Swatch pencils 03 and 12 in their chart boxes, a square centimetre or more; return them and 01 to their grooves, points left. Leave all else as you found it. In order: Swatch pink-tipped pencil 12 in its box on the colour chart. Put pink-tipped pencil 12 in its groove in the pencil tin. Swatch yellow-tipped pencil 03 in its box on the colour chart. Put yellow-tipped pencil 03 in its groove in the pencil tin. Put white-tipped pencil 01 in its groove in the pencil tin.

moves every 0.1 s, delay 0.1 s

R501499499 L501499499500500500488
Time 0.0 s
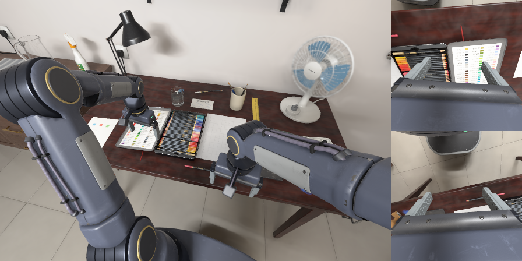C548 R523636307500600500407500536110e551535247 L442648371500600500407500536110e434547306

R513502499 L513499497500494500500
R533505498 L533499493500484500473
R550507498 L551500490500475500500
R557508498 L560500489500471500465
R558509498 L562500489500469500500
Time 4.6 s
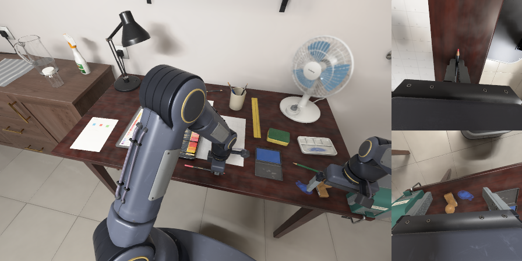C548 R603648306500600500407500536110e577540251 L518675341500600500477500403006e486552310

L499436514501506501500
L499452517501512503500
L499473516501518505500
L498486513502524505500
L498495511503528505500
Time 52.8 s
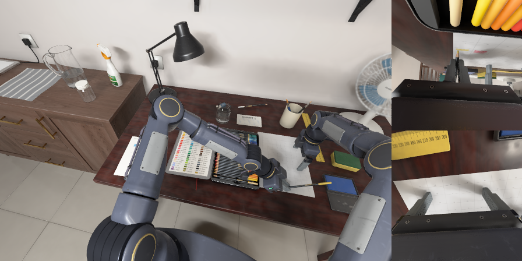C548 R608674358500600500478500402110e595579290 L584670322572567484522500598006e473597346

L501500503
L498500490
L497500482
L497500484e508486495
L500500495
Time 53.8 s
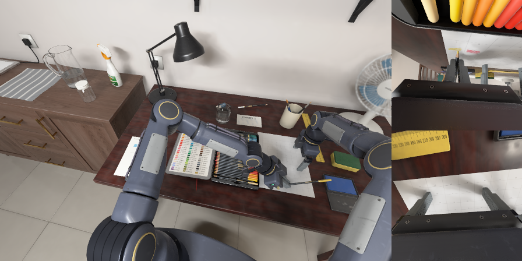C548 R608675358500600500478500402110e595579290 L586671325572567483522500598006e472601347

L497500482
L497500484
L500499495
L503500508
L503500515
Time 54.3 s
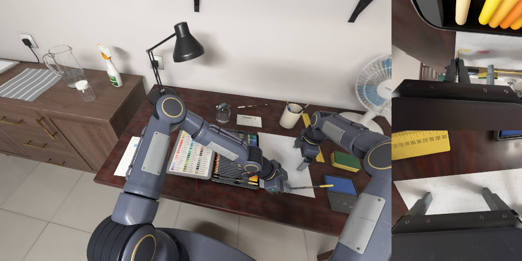C548 R608675358500600500478500402110e595579290 L585671321572567484522500598006e475595345

L503499513500500500500
L502495507501500502500
L503490501501500504500
L506487492502500510500
L509487487503500515500e528479487
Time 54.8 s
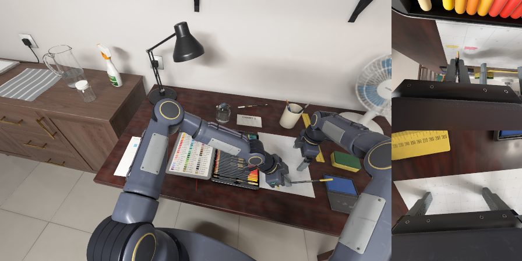C548 R608675358500600500478500402110e595579290 L587669326571569484522500598006e474599346

L507491489503500511500
hold
hold
R491485497500497500500 L482493503501500504500
R480468496500493500500 L463487506502500508500
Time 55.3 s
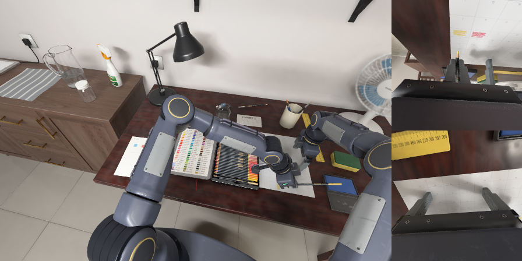C548 R608675358500600500478500402110e595579290 L589666322560579486522500598006e481593342

R465460495501489500500 L448486508503500511500
R454466493500486500500 L442492509503500513500e465480499
R449474492500486500500e479476493 L441496510503499514500
R447477492500486500500 L440498510502499514500
R448479492500487500500 L440498510502500514500
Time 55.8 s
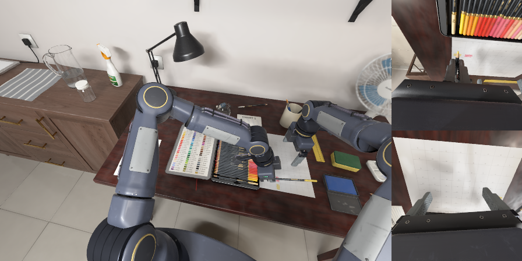C548 R591659355500600500498500400110e588566284 L565661326544589491521500598006e466581341

R453482493500488500500 L440498510503500514500
R471489495500493500500 L440498511503500514500e469484490
R490496497 L442500510503500513500e471487490
R499500499 L447505509502500512500e476490492
L454510508502499511500e483493493
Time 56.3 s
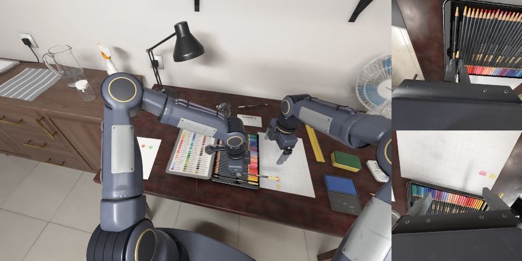C548 R573652352500600501514501401110e581559282 L534660332522597495521500598006e450572336

L472508505501499507500
hold
hold
hold
hold
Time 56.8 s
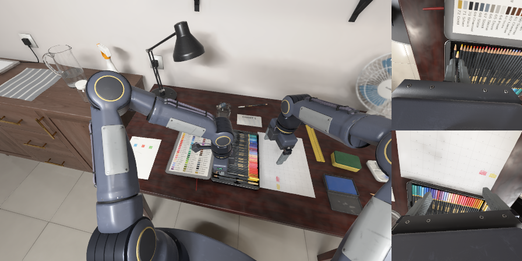C548 R572652352500600500513500401110e581559282 L521663334512599497520500598006e445570334

hold
L500500499
R499500500 L500500498
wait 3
L500506500501501500500
L500512501
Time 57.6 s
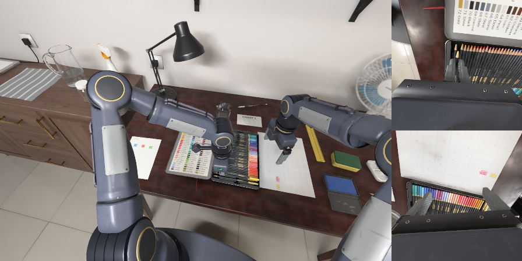C548 R572652353500600500513500401110e581559282 L522663334512599497520500598006e445570334

L500513501
L499511500
L499507499500500500500
L500504499500500500510
L500501499500500500509
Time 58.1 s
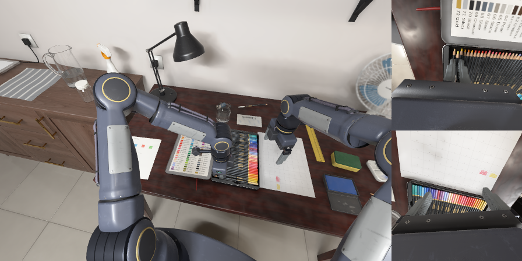C548 R572652353500600500513500401110e581559282 L521669335512599498521500598006e446572336

hold
hold
hold
hold
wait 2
L490487489500500502500
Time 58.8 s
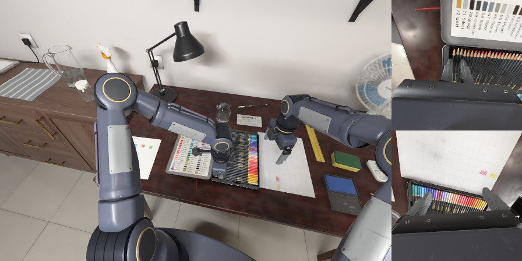C548 R572652353500600500513500401110e581559282 L521669335512599498521500598015e446572336

L479477478501500504500
L469479467502500505500e483475478
L463489461501500506500e484478479
L461496460501500506500e486479479
L465499463501500505500
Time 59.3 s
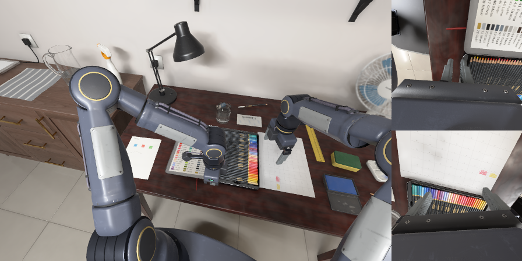C548 R572652353500600500513500401110e581559282 L510662323505600499521500598015e440563327

L477500476500500504500
L492500491
hold
hold
L500498499
